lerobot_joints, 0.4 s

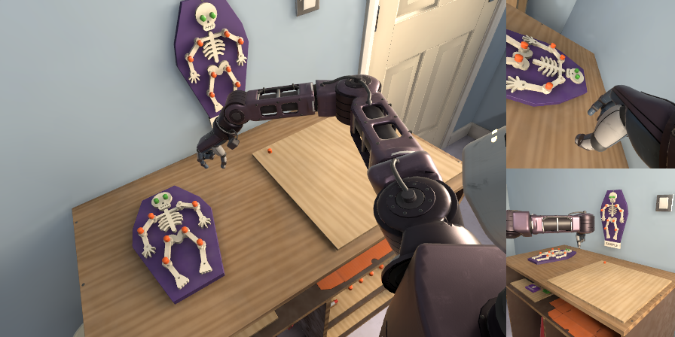R joints 65 89 -69 89 88 -49 2, 465 -487 94, 1 0 -100, 100 -2 1, 22, tips 12 15 105, 13 63 106, 5 37 62, -8 33 56, -17 33 50. Torso joints 605. Base. Camera 219 83 640, 17 -70 -69, -99 -11 -13
{"j1.pos": 65.4, "j2.pos": 88.5, "j3.pos": -69.1, "j4.pos": 89.4, "j5.pos": 87.7, "j6.pos": -48.9, "j7.pos": 2.4, "grip.pos": 28, "thumb_x.pos": 12.5, "thumb_y.pos": 15.2, "thumb_z.pos": 104.6, "index_x.pos": 12.9, "index_y.pos": 63.5, "index_z.pos": 105.6, "middle_x.pos": 5.4, "middle_y.pos": 36.6, "middle_z.pos": 62.2, "ring_x.pos": -7.9, "ring_y.pos": 33.5, "ring_z.pos": 55.6, "little_x.pos": -17.5, "little_y.pos": 32.8, "little_z.pos": 50.2, "t1.pos": 604.6, "forward.pos": 0.0, "left.pos": 0.0, "turn_left.pos": 0.0}

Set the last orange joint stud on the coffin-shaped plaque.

{"j1.pos": 68.0, "j2.pos": 100.3, "j3.pos": -78.5, "j4.pos": 79.2, "j5.pos": 112.1, "j6.pos": -46.5, "j7.pos": -27.8, "grip.pos": 28, "thumb_x.pos": 12.1, "thumb_y.pos": 15.4, "thumb_z.pos": 104.2, "index_x.pos": 12.5, "index_y.pos": 62.9, "index_z.pos": 105.2, "middle_x.pos": 5.5, "middle_y.pos": 36.7, "middle_z.pos": 62.3, "ring_x.pos": -7.9, "ring_y.pos": 33.4, "ring_z.pos": 55.6, "little_x.pos": -17.3, "little_y.pos": 32.8, "little_z.pos": 50.3, "t1.pos": 604.5, "forward.pos": 0.0, "left.pos": 0.0, "turn_left.pos": 0.0}
